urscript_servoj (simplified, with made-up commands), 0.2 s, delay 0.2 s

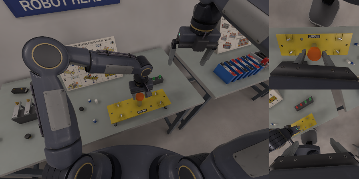R joints -12 11 13 78 -21 100 23, 406 -183 1286, 0 0 -100, 0 -100 0, 110. L joints -12 45 32 97 -43 64 -100, 416 -19 1024, 0 0 -100, -27 96 0, 56. Torso joints 591. Base. Head 1 54. Camera 46 1 1595, 59 2 -81, 3 -100 0
right: servoj([-0.2148, 0.1861, 0.2226, 1.3668, -0.3617, 1.7368, 0.4033])
right: rq_move(0)
left: servoj([-0.2083, 0.7906, 0.5585, 1.6942, -0.7426, 1.1253, -1.7404])
left: rq_move(125)
set_torso([0.591])
set_base([0.000, 0.000, 0.0000])
set_head([0.0260, 0.9379])

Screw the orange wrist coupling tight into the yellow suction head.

left: servoj([-0.2966, 0.7559, 0.4264, 1.6929, -0.6484, 1.0762, -1.1877])
